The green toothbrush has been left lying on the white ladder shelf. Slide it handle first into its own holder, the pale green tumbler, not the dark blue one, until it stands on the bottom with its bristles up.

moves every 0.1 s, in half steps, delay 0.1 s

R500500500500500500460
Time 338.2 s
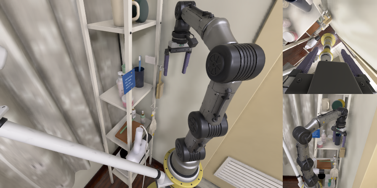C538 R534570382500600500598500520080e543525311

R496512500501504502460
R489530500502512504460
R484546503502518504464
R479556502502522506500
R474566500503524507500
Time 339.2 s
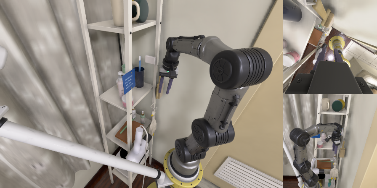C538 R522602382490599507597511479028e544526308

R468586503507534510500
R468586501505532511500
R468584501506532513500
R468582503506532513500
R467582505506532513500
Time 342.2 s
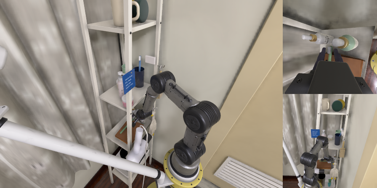C538 R479680413465577553567560456028e516564356

R499504503
hold
hold
R500500500500500500497
hold
R500500500500500500497
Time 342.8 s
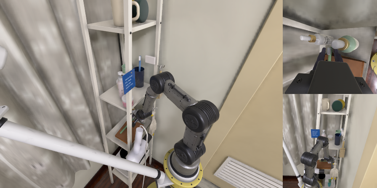C538 R479681413465577553567560456025e516565356

R500500500500500500497
R500500500500500500497
R500500500500500500497
R500500500500500500497
R500500500500500500497
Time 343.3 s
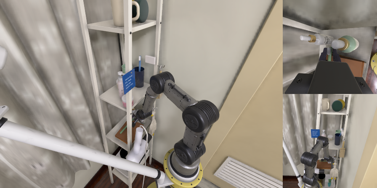C538 R479681413465577553567560456018e516565356

R500500500500500500497
R500500500500500500497
R500498500500500500497
R501492497
R504486494
R506480489
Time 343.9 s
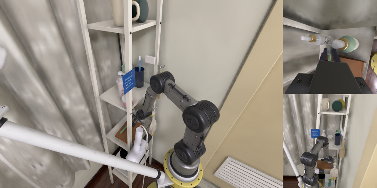C538 R479680413465577553567560456017e517563355

R506474484
R502468480
R500468480
R500480489
R500494496
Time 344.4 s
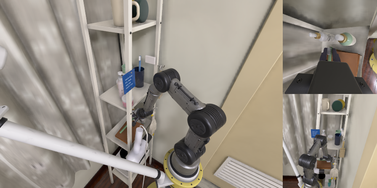C538 R480672408465577553567560457017e520557349

R499500498500500500497
R500500500
hold
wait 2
R496484500501506506500
R492468497500510511500
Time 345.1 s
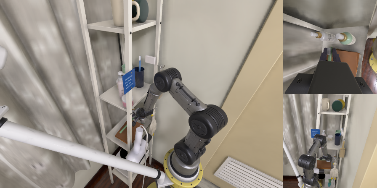C538 R480672408465577553567560456017e520557348

R497456497499514513500
R505448496499518518500
R523438492502520521500
R543430488505522522500
R558426483508520518500
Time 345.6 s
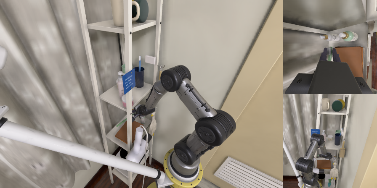C538 R483657406462570560548570448017e529548336

R564422481513516514500
R556416478515510509500
R547408477518506505500
R550410474521504498500
R555416472524502490500
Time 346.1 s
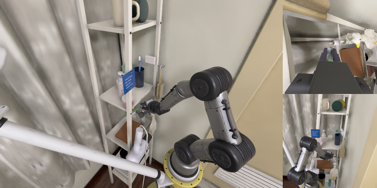C538 R498633400462557573534582454017e545541310

R555424472527498486500
R552432475529496481500
R544432481530496478500
R534428488528496479500
R525426491528496479500e529518435
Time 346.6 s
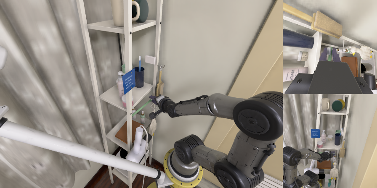C538 R512613393468541585548585477017e556542285

R518424492530496478500e530528439
R511420495530494478500e526524449
R504416500528494479500e519510463
R497410508528494479500
R489406514528492479500
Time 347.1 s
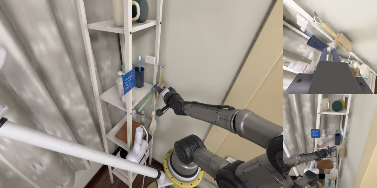C538 R515590392470523593565576503017e563546273

R476404521528492479500
R465404530526492480500
R455408537525492483500
R450414541525494483500
R446420545523494483500
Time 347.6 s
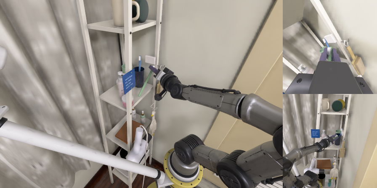C538 R506564400466506594577558525017e563539282

R442424547521494484500
R440428552521498484500
R440432557521500482500
R441440560520500480500
R441446565519502479500
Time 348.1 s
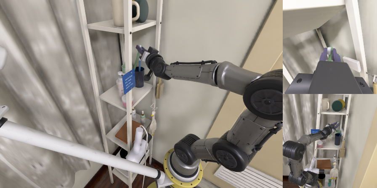C538 R490544415463493593585538536017e553530301

R444460566516504478500
R449474564514504477500
R454488555510504478500
R458498544507504482500
R466504532506502484500
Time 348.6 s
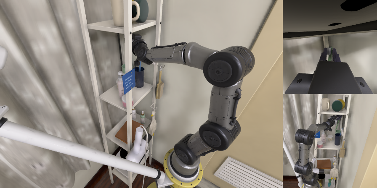C538 R476536432465489593592514537017e541528318

R474506525503502486500
R486502513
hold
hold
R497514499501498497500
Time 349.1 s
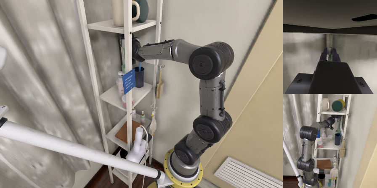C538 R471537436465490593593506536017e538528322

R495530498503498497500
R494546496505496496500
R492558492505494496500
R493564488507494495500
R491564484509494492500
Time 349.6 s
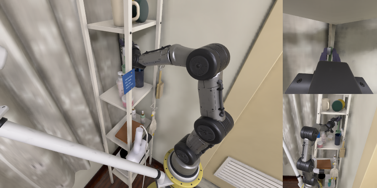C538 R469548435461488591592501539017e536530324

R488562483509492492500
R489556485508490492500
R490546487508490492500
R490538491506492493500
R491528495505496496500
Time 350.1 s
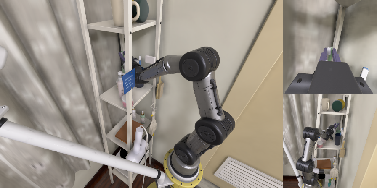C538 R467563431453484587588491546017e533533329

R494516496504498498500
R497508497502498499500
hold
hold
R500504500499500498514
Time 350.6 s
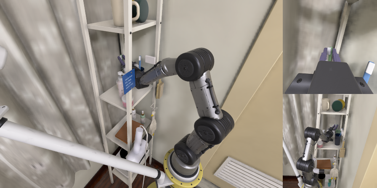C538 R465566430451482585587489548017e532534330

hold
hold
hold
R502498499
R506494489498494501500
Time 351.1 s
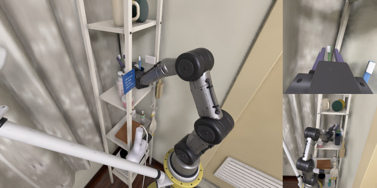C538 R465567430451483585587488548031e532534330

R513488475498488501500
R519480459496482500500
R524476446495476498500
R528474438493472499500
R528476433492472497500
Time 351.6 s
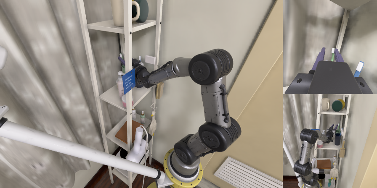C538 R470562419438486577578490562031e542531316

R527478436492476497500
R524480444492482497500
R518486455494486496500
R512490467497490497500
R505494482
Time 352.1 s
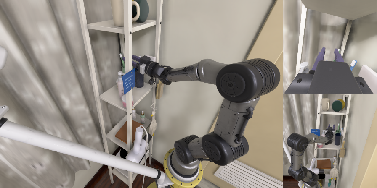C538 R477557404424493565565492575031e548530301

hold
hold
hold
hold
hold
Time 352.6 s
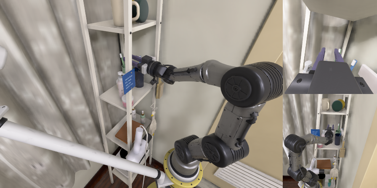C538 R477556403424493564564492576031e548530300

hold
hold
hold
hold
